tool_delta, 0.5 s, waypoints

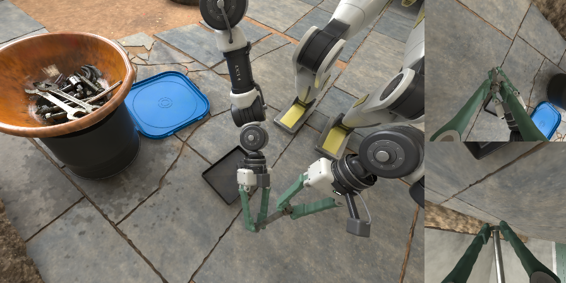R 177 633 137, 5 54 -84, 91 33 27, 23. L 223 493 146, -32 94 -9, -90 -27 36, 23. Camera 747, 7 83 55, 100 -8 0

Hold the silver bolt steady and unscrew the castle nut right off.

R499499500501500500478 L500499500500500372477
